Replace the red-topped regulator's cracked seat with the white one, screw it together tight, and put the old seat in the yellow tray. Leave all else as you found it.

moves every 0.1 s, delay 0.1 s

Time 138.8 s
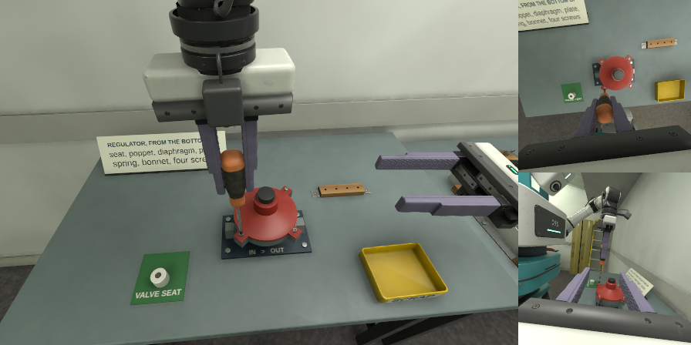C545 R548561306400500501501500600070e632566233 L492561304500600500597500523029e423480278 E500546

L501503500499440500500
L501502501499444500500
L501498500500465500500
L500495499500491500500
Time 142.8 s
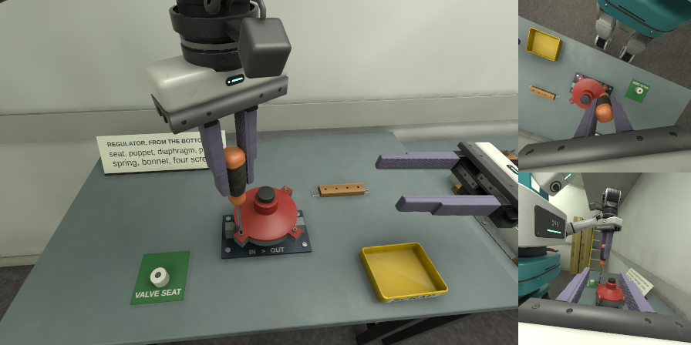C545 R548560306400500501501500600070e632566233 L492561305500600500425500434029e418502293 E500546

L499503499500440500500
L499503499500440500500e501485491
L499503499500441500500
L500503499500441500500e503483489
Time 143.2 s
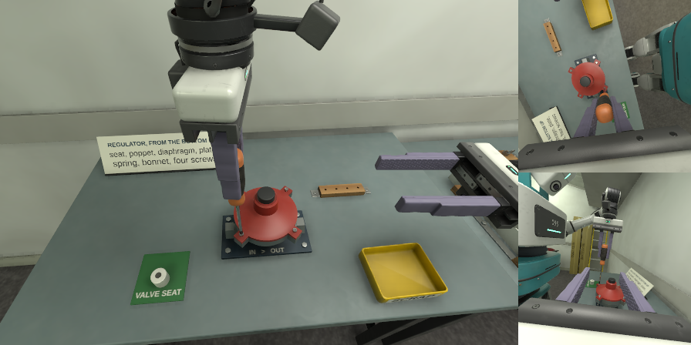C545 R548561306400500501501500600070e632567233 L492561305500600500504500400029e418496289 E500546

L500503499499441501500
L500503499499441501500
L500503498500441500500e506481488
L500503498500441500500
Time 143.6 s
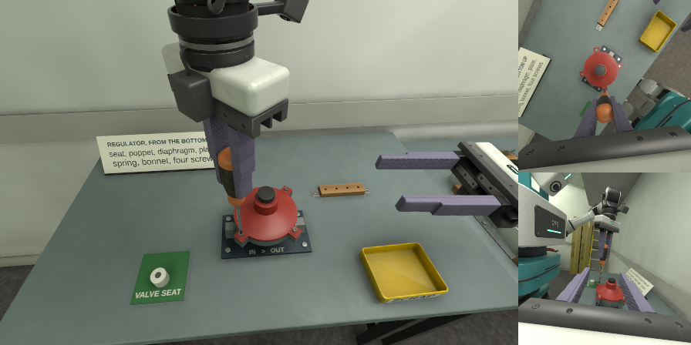C545 R548560306400500501501500600070e632566233 L492561304500600500579500439029e420489284 E500546

L501503499500441500500
L501503500499441501500
L501503500499440500500e513482484
L501503500500440500500
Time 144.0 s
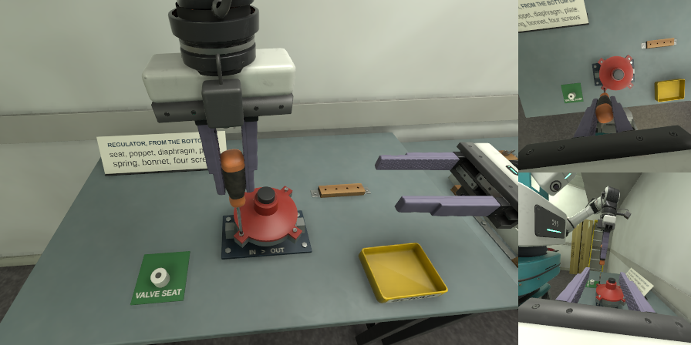C545 R548561306400500501501500600070e632567233 L493561304500600500594500533029e424479277 E500546

L501503500500441500500
L501502500499445500500
L501498500499465500500
L500495500500491500500
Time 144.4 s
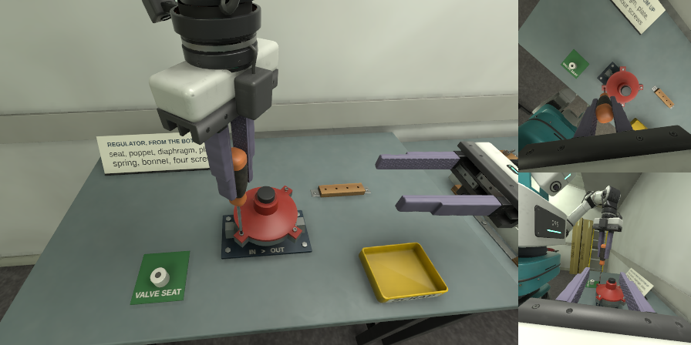C545 R548560306400500501501500600070e632566233 L493561304500600500546500589029e428473271 E500546

L500494499500522500500
L499497500500546500500
L499500500500555500500e488515516
L499500500500557500500
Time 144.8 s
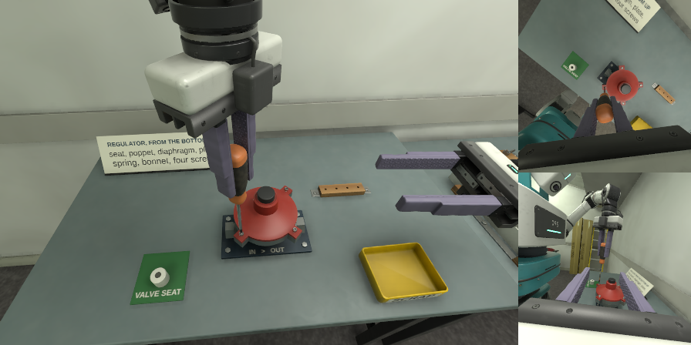C545 R548560306400500501501500600070e632566233 L493559304500600500567500574029e426475273 E500546

L499500500500558500500
L498500500500558500500
L499500500500557500500e493516513
L499500500500557500500
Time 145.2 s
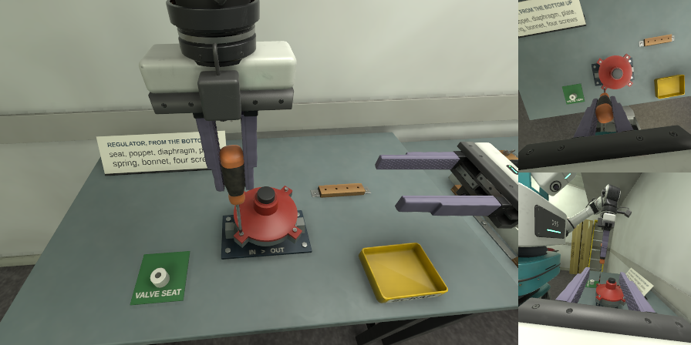C545 R548560306400500501501500600070e632566233 L492560304500600500600500495029e421483280 E500546

L499500501500558500500
L499500501500558500500e496516511
L500500501500558500500
L500500501500558500500
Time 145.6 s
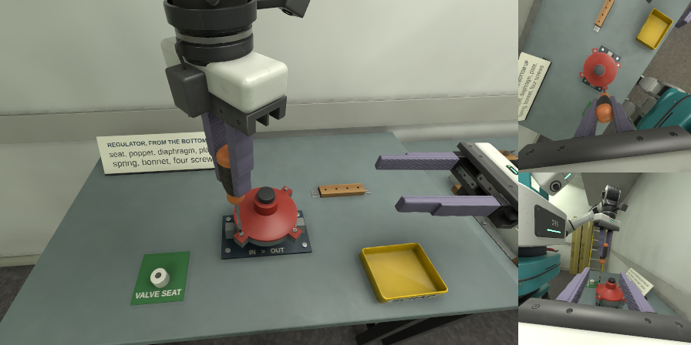C546 R548561306400500501501500600070e632566233 L492560304500600500560500420029e419491286 E500546

L500500501500558500500
L500500502500558501500e501513508
L501500501500558501500
L501500500500558500500
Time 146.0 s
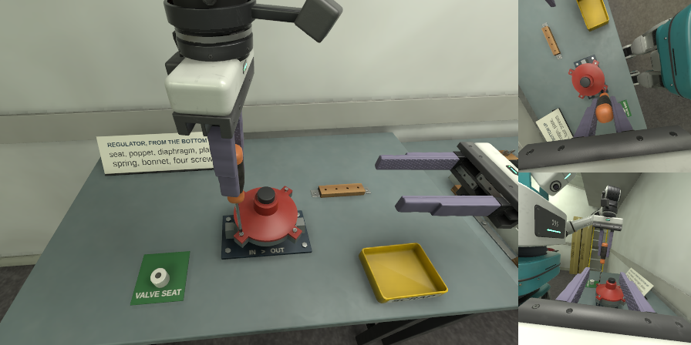C546 R548561306400500501501500600070e632566233 L492560305500600500476500403029e418498290 E500546

L501500501500558500500
L501500501500557500500e503513507
L502500500500557500500
L501500500500558501500
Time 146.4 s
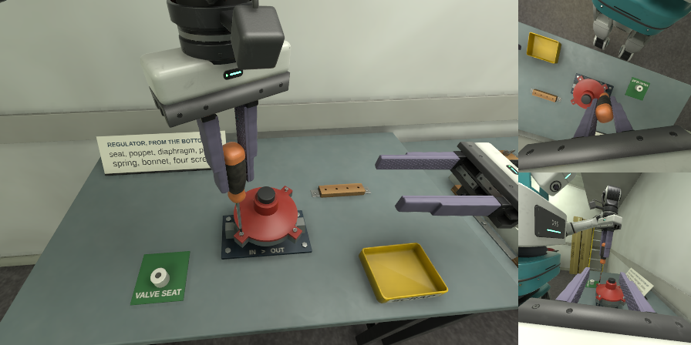C546 R548560306400500501501500600070e632566233 L492560305500600500410500456029e419504294 E500546

L501501499500558501500e503510505
L501502499500554500500e501500500
L501504499500534500500
L500506500500512500500e499498499
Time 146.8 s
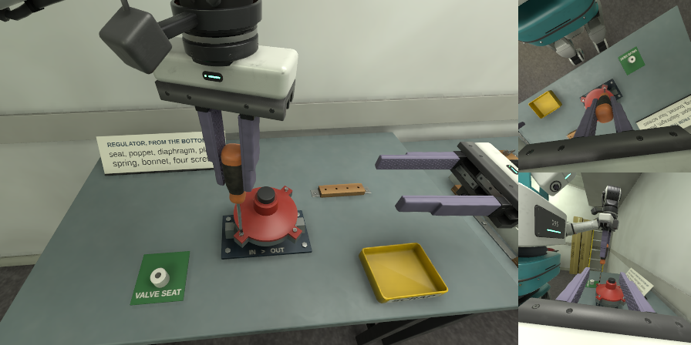C546 R548560306400500501501500600070e632566233 L493560305500600500408500539029e420508295 E500546

L500505500
hold
hold
hold
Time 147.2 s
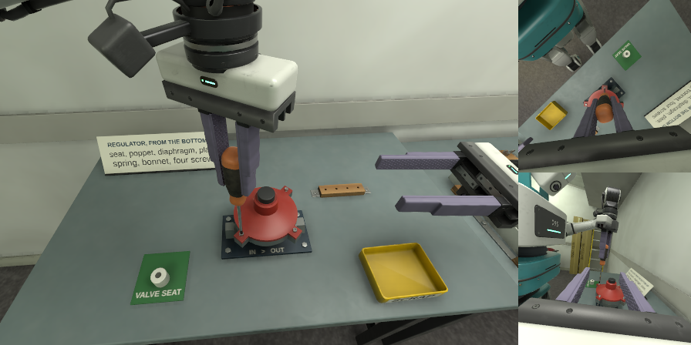C545 R548560306400500501501500600070e632566233 L493561305500600501413500549029e420507295 E500546

L499503501500475500500
L499503501500450500500
L499503501500442500500
L498503501500441500500e498486493
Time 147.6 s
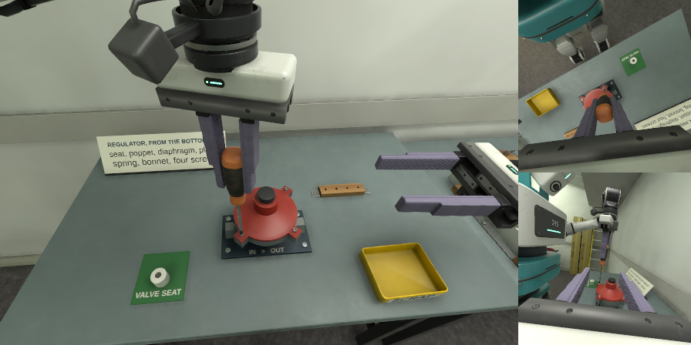C545 R548560306400500501501500600070e632566233 L493561305500600500401500515029e419506294 E500546

L498503500500441500500
L498503500500441500500
L499503499500441500500e500484491
L499503499500441500500
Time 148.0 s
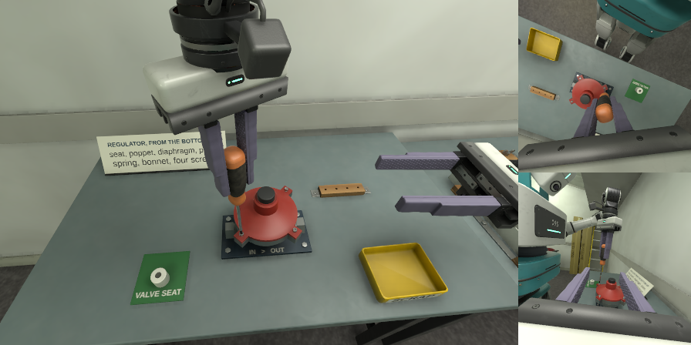C545 R548560306400500501501500600070e632566233 L492561305500600500433500426029e418498290 E500546

L499503499500441501500
L499503499499441500500e503484491
L499503499500441500500
L500503498500441501500
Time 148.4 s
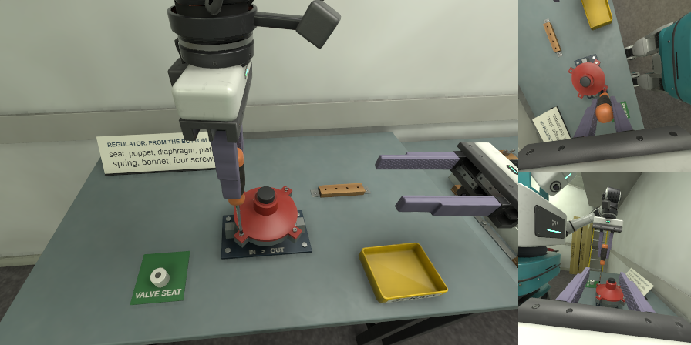C545 R548560306400500501501500600070e632566233 L492561305500600500503500400029e419493287 E500546

L500503498499441501500
L500503499499440500500e506482487
L500503499500440500500
L501503499500441500500
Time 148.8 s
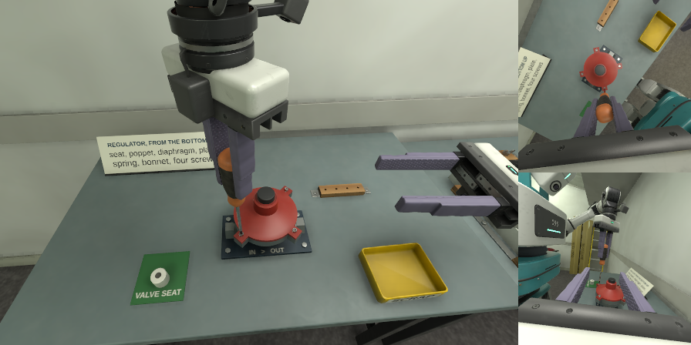C545 R548561306400500501501500600070e632566233 L492561304500600500580500439029e421485282 E500546

L501503499500441501500
L501503499499441500500e513481483
L501503500500441500500
L501503500500441500500
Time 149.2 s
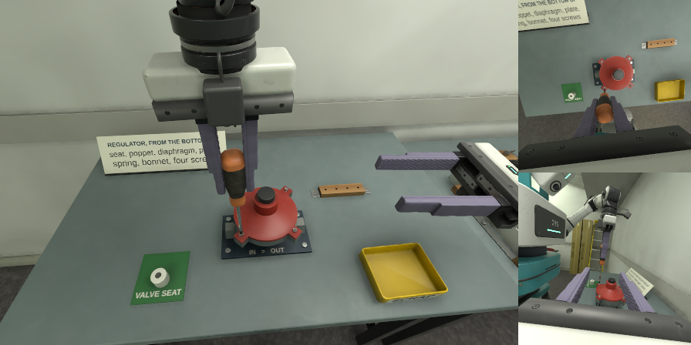C545 R548561306400500501501500600070e632566233 L492561304500600500597500523029e425477275 E500546

L501503500500441500500
L501503501499445500500e511491491
L501503500499465500500
L500503500500487500500
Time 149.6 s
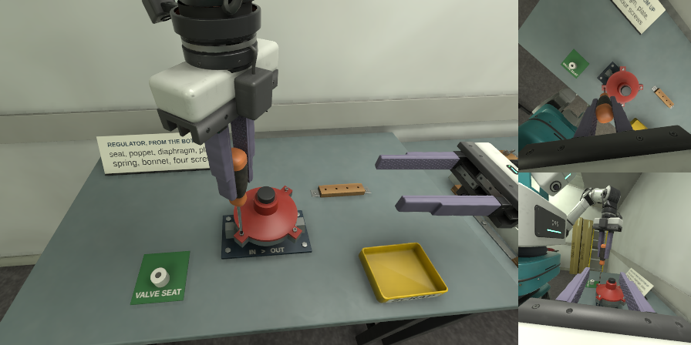C545 R548560306400500500500500600070e632566233 L493561304500600500547500589029e430471269 E500546

L500503500500497500500
hold
L500502500
Re498505500 L500499500
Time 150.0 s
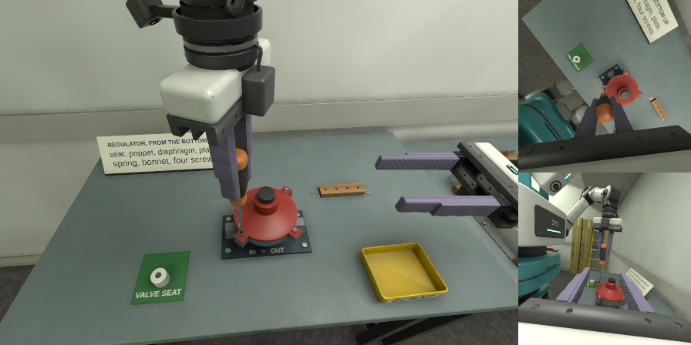C545 R548561306400500501501500600070e632566233 L493561304500600500536500593029e431471268 E500546

L500496500
Re497506500 L500493500
L500491500
L502490500500502500500
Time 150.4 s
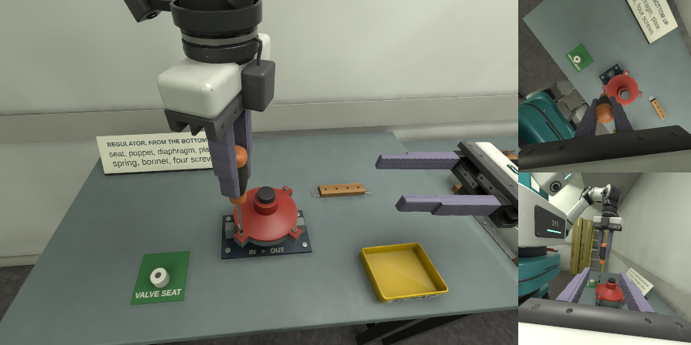C546 R548560306400500501501500600070e631568233 L493560304500600500536500593029e431471268 E500546

L505490501500506500500
L509493501500517500500
L510496501500528500500
L510498501500536500500
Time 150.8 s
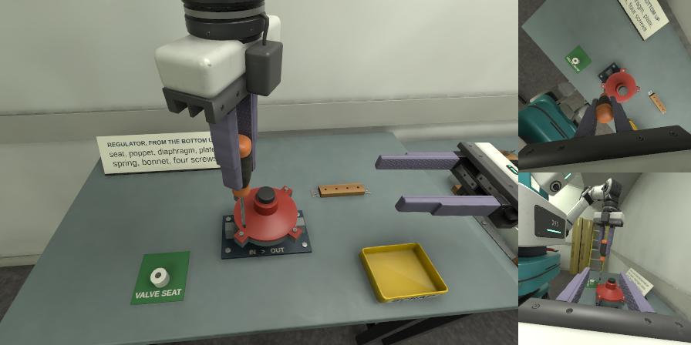C545 R548560306400500501501500600070e630569233 L495556305500600500548500588029e431471269 E500546

L509498501500540500500
L508498501500542500500
L508499501500543500500
L507499501500543500500
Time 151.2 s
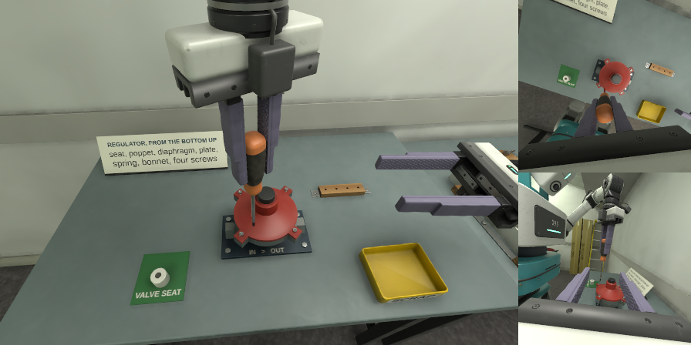C545 R548560306400500501501500600070e631569233 L499555305500600500589500546029e431476276 E500546

L507499501500543499500
L506500501500544499500
L506500501500544500500
L506499500500543500500e504511510
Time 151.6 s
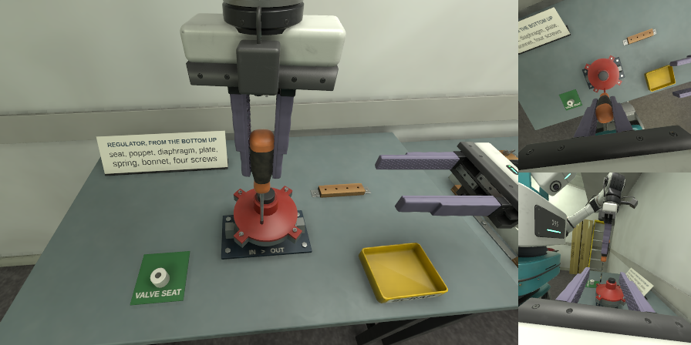C545 R548560306400500501501500600070e631569233 L502555305500600500598500481029e431483282 E500546

L506500500500543500500e504510509
L506500500500543500500e504511509
L506500501500543500500e504512510
L506500501500544500500e504512510
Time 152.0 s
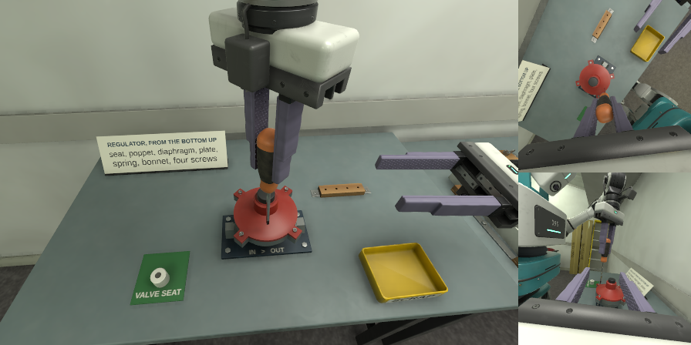C545 R548560306400500501501500600070e631569233 L505554306500600500566500425029e432487286 E500546

L506500501500544500500e504512509
L506500500500543500500e505511508
L506500500500543500500e505511507
L506499501500544500500e506511507
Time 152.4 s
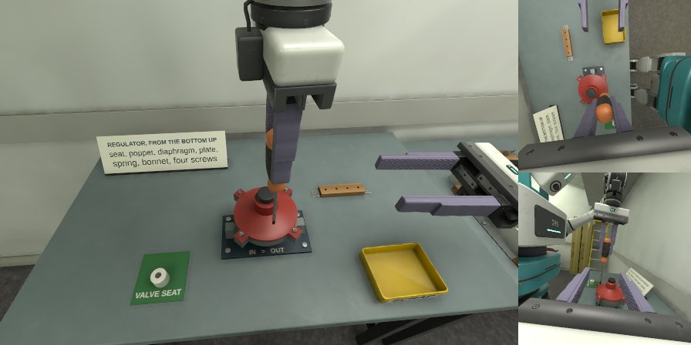C546 R548561306400500501501500600070e630569233 L507554306500600500506500400029e434493290 E500546

L506500501500544500500e506511507
L507500501500543500500
R499500500 L507500501500543500500
R492500500e496508502 L508500501500543500500
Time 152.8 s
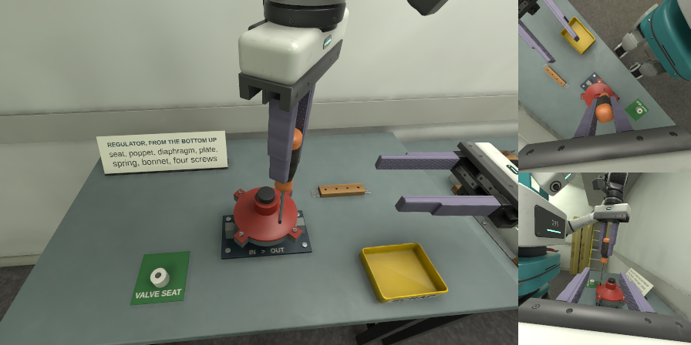C545 R548560306400500501501500600070e631569233 L510554306500600500443500418029e437498294 E500546

R483500500e491517504 L508500501500543500500
R472500500e487521507 L509500501500542500500
R463500500e488517510 L510500501500538500500
R458500501 L511500501500529500500
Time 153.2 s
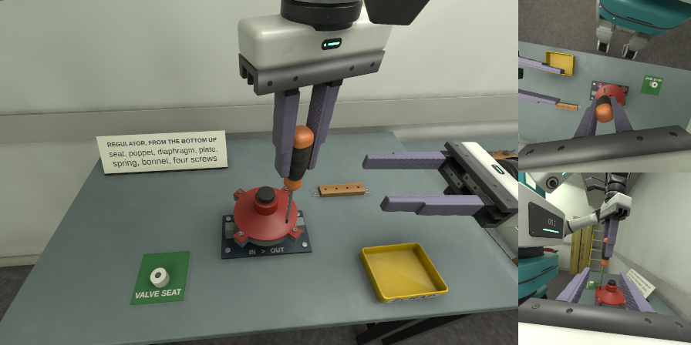C545 R541560306400500500500500600070e627575235 L514554307500600500405500469029e441502296 E500546

R457500501 L510500501500519500500
R462500500 L507500501500509500500
R469500500
R478500500
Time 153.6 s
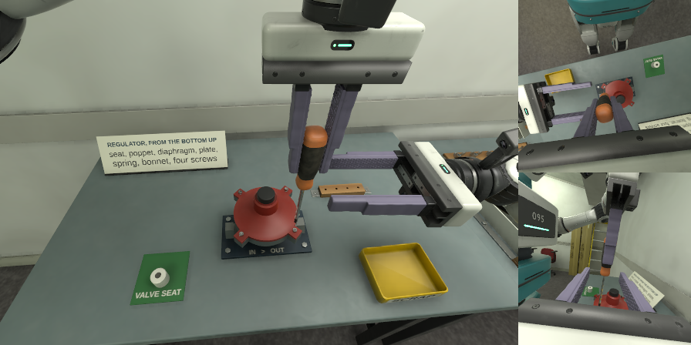C546 R523560307400500500500500600070e622580241 L518554307500600500400500500029e446504296 E500546

R486500500500500500460
R493500500500500500460
R497500500500500500460
R499500500500500500460
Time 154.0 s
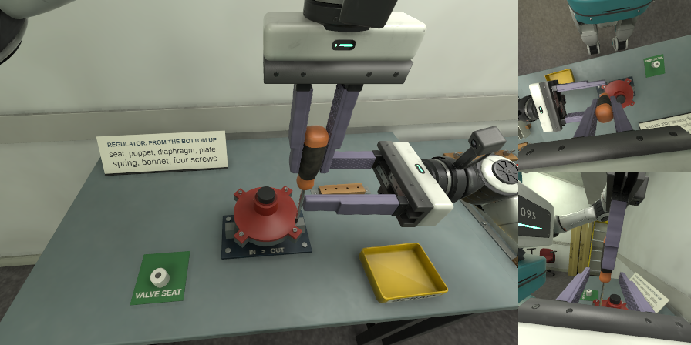C546 R516560307400500500500500600060e620582244 L518554307500600500400500500029e446504296 E500546

R500500500500500500462
hold
hold
L499500501501500500500
hold
